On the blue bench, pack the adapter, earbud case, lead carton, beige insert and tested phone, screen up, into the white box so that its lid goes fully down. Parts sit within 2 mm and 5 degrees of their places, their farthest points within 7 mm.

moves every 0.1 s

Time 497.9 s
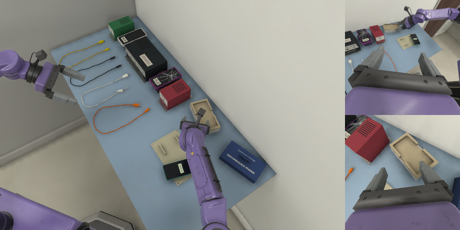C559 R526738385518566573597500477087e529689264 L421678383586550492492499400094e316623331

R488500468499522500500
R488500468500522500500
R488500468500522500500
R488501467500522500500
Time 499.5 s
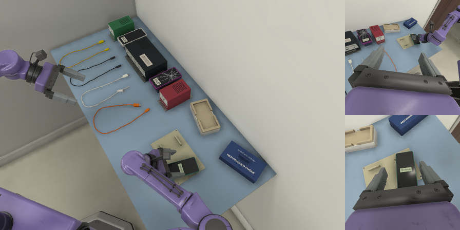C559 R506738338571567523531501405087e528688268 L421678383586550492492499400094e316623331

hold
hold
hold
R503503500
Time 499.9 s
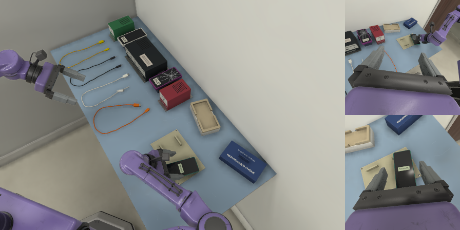C559 R506738337571567521528500404087e528688269 L421678383586550492492499400094e316623331

R506507501
R512514502499501499500
R515520503
R513521503
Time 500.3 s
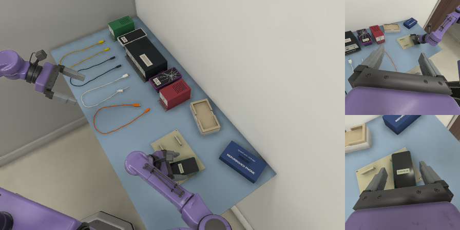C559 R510744338572567520527499404087e528689268 L421678383586550492492499400094e316623331

R509519502
R504513501
R502509500
hold
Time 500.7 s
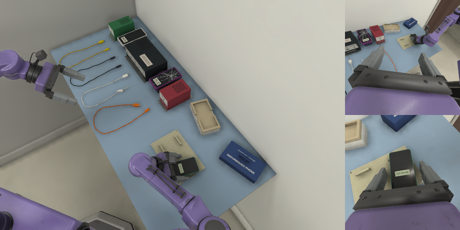C559 R512749338572567520527499404087e528692267 L421678383586550492492499400094e316623331

hold
hold
R499500500500500500475
hold
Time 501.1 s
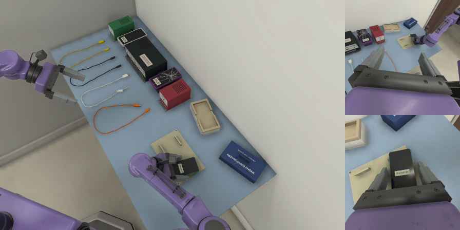C559 R512749338572567520527499404067e528692267 L421678383586550492492499400094e316623331

hold
hold
hold
R500500500500500500493
R500500500500500500504
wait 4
R500496500
R500493501
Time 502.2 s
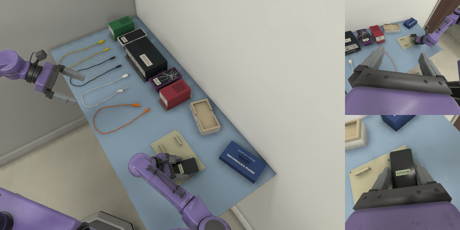C559 R512748338572567520527499404067e528692268 L421678383586550492492499400094e316623331

R501487503500498500500
R502483505500496500500
R504482510500492500500
R507485515501487500500
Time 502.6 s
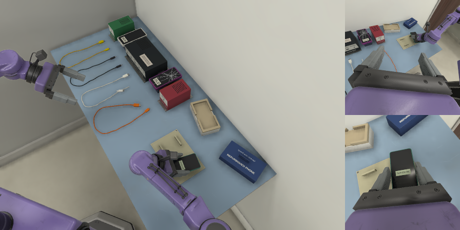C559 R513743341570567524534499406067e529690266 L421678383586550492492499400094e316623331

R509491521501482500500
R510495524500479500500
R510497526500478500500
R510497526501478500500
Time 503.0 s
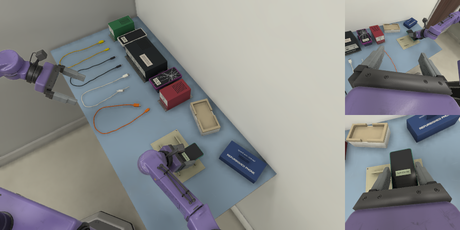C559 R517741350561567542557499418067e529689259 L421678383586550492492499400094e316623331

R511497526501477500500
R510497525501477500500
R510497525501477500500
R509497525500477500500
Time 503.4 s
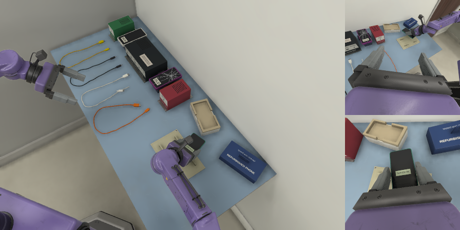C559 R521740359546567558578500438067e530688253 L421678383586550492492499400094e316623331

R510496525500477500500
R510496525501477500500
R510497525501478500500
R510497524500478500500
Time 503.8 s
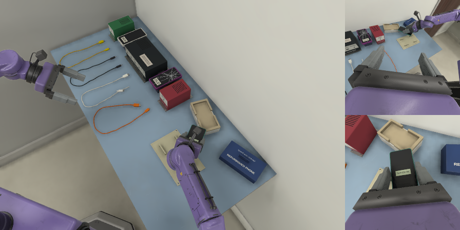C559 R524740368527567569593500463067e530687250 L421678383586550492492499400094e316623331

R509497524500477500500
R509497523500477500500
R509497523501477500500e500503510
R509496523501478500500e499506515
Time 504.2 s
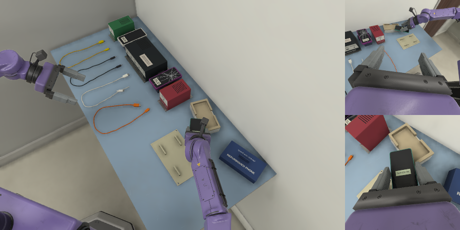C559 R528739377506567574600500492067e530687253 L421678383586550492492499400094e316623331

R510496523501478500500e499506519
R509496522501478500500
R508497520501479499500
R507496518501482499500
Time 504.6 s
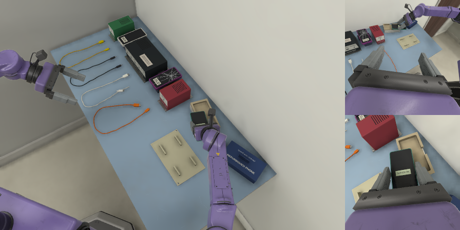C559 R531738385485567573598500519067e529689261 L421678383586550492492499400094e316623331

R504497513500486500500
R502498508500491500500
R501499503
R501499501501499500500
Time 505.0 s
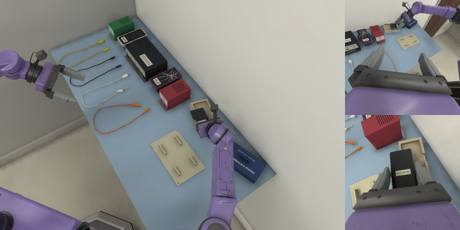C559 R532738388478567571595500530067e528690267 L421678383586550492492499400094e316623331

hold
hold
hold
R501500503
R503501508
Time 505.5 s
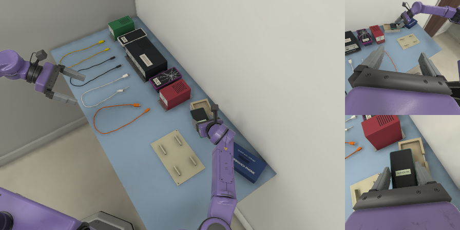C559 R532738388478566571595500530067e528691268 L421678383586550492492499400094e316623331

R505503517
R508505524499500499500
R509506528
R509507527
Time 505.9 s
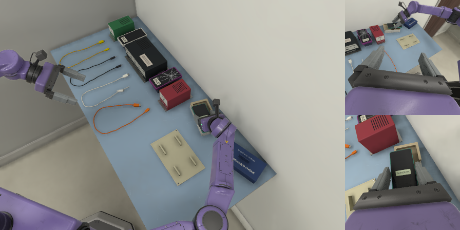C559 R535740396478567570595500530067e525692277 L421678383586550492492499400094e316623331

R506508520
R504509513
R502510505
R501509502
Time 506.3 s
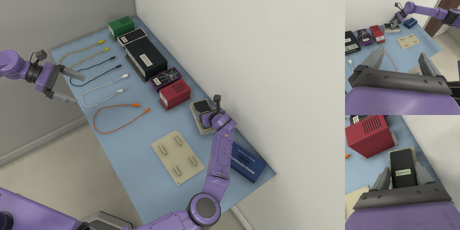C559 R537743402478567571595500530067e522694285 L421678383586550492492499400094e316623331

R500507500
R500504500
R500502499
hold
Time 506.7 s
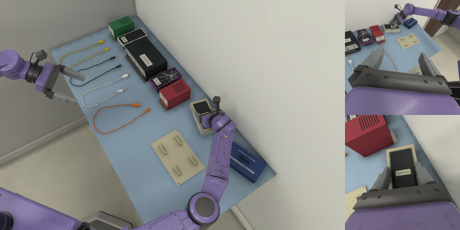C559 R537746402478567571595500530067e522695285 L421678383586550492492499400094e316623331

hold
hold
R500500500500500500510
hold
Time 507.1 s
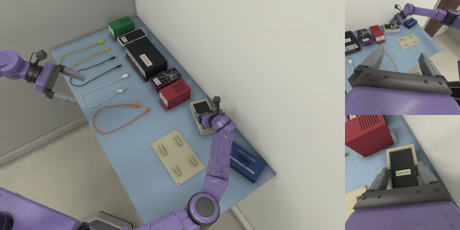C559 R537745402478567571595500530077e522695285 L421678383586550492492499400094e316623331

hold
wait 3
R500498500
R500495500
R500490500
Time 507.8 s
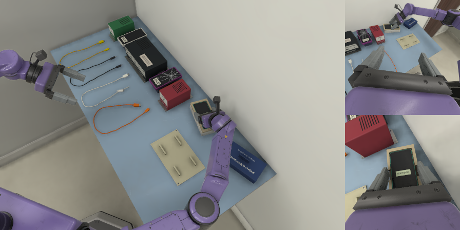C559 R537745402478567571595500530077e522695285 L421678383586550492492499400094e316623331

R501484499500501500500
R502480497500504500460
R504481495500508500460
R506486493501513500460
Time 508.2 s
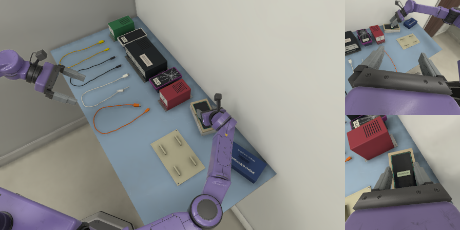C559 R538739402482567572597500525044e523692282 L421678383586550492492499400094e316623331

R508492491501518500486
R510496490501521501500
R511498489500522501500
R512499488500522500500
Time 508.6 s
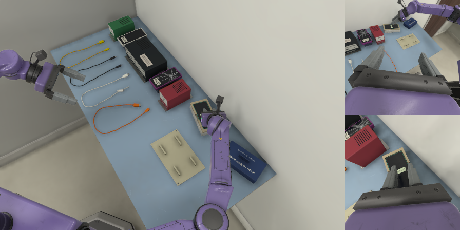C559 R541737398500567574600500501030e527688275 L421678383586550492492499400094e316623331

R511499487500522500500
R511498487501522500500
R511498487501523500500
R512499486501523500500
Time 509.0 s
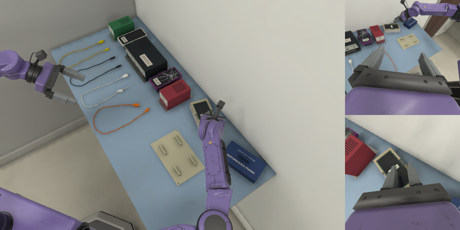C559 R546736393521566572596500473030e528686271 L421678383586550492492499400094e316623331

R512499486500523500500
R512498486500523500500
R511498486500523500500
R511499486501523500500
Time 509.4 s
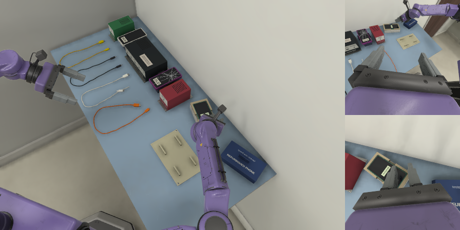C559 R550736388541566563584500446030e528685270 L421678383586550492492499400094e316623331

R510499486501522500500
R511499485500522499500e498502507
R510498485500522499500
R510499484500523499500
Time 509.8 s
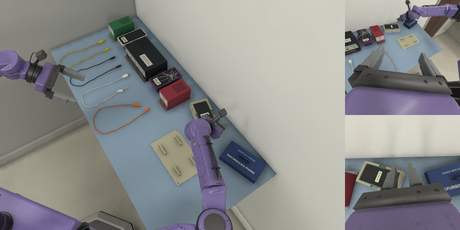C559 R554735382557565549565500424030e528685272 L421678383586550492492499400094e316623331

R509499484500523500500
R509499484500523500500
R509498484500522500500
R509499484500522499500
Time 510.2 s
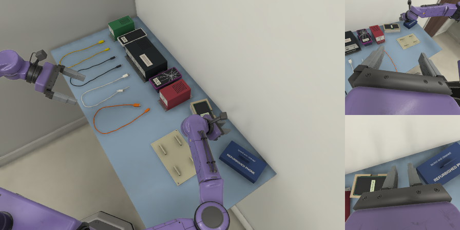C559 R557735376569565531540501409030e526684277 L421678383586550492492499400094e316623331

R509499483500522499500
R509499483500523499500
R508499483499523500500
R507498484499523500500
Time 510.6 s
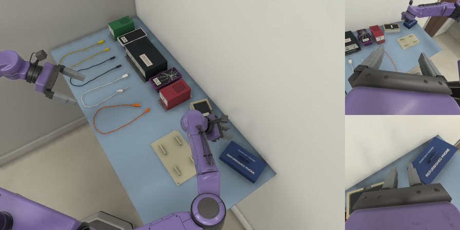C559 R561735370576564510512500401030e524683282 L421678383586550492492499400094e316623331

R507498484499522500500
R507499483500522499500
R507499483500522499500
R506498483500522499500
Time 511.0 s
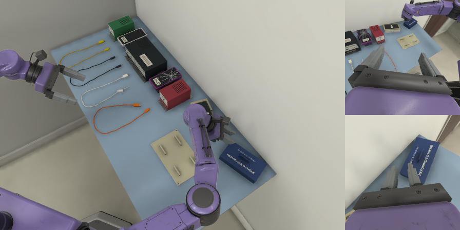C559 R563734363576564487484500401030e522681288 L421678383586550492492499400094e316623331

R505498484500522500500
R505498483500522500500
R505499483499523500500
R505499484499522499500
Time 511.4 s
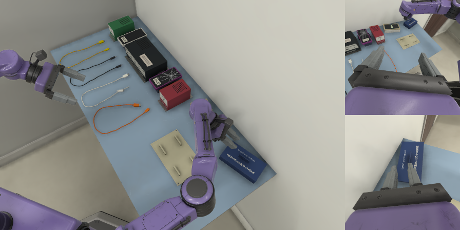C559 R565733357569564466456500410030e518681294 L421678383586550492492499400094e316623331

R504499486499519499500
R503499489500515499500
R502499492500511500500
R501499495500507500500
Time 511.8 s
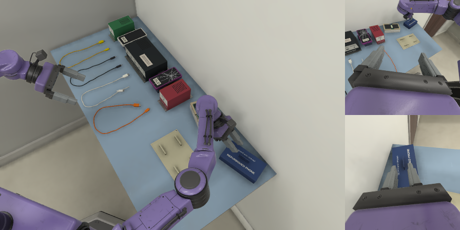C559 R566733353561563452438500422030e515681299 L421678383586550492492499400094e316623331

hold
hold
hold
R504501497
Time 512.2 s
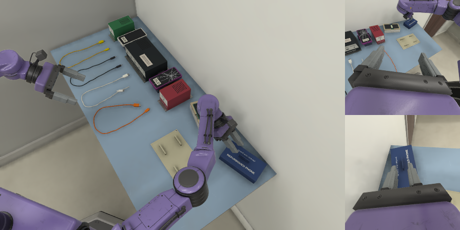C559 R566733352560563450436500423030e514681300 L421678383586550492492499400094e316623331

R508503494
R515506488
R520509484500499500500
R521512483
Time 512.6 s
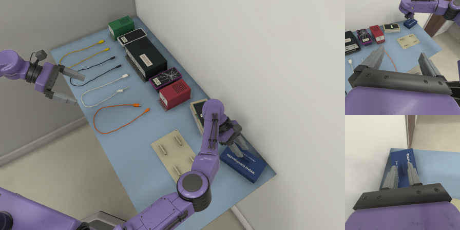C559 R572736348560563450436500423030e516682297 L421678383586550492492499400094e316623331

R518514485
R512516490
R506516495
R502514499
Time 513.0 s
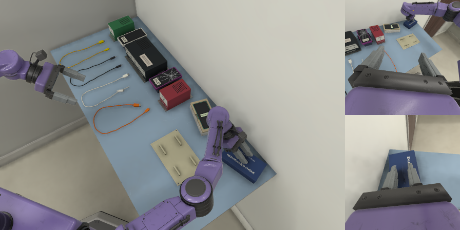C559 R576741344560563451436500423030e518685294 L421678383586550492492499400094e316623331

R500509500
R500505500
hold
hold
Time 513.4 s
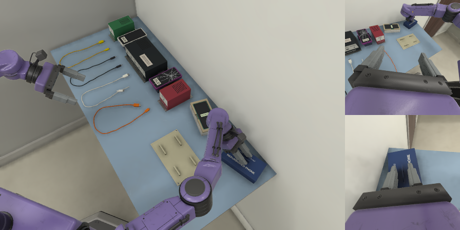C559 R576743344560563451437500423030e518687294 L421678383586550492492499400094e316623331

R500499500500500500470
hold
hold
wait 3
R500497500
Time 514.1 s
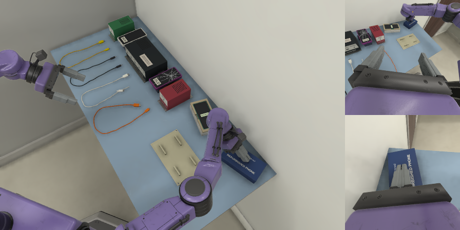C559 R576743344560563451437500423002e518687294 L421678383586550492492499400094e316623331

R499493500
R499487500500499500500
R497484500500496500500
R494483501500492500500
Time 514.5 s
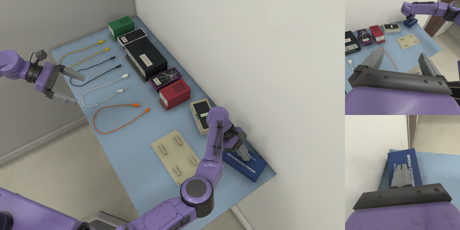C559 R576739344561563452438500422002e519684293 L421678383586550492492499400094e316623331

R491484502500488500500e513490477
R488488502500483500500e515494472
R486492502500480500500e515496469
R485494503500479500500e513496469
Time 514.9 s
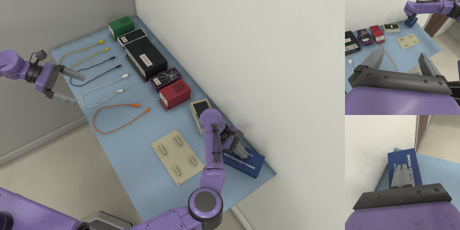C559 R572735345569563465455500411002e524681283 L421678383586550492492499400094e316623331

R484494504500479500500e510495472
R483495505500478500500
R483495506499478500500
R483495507500478500500
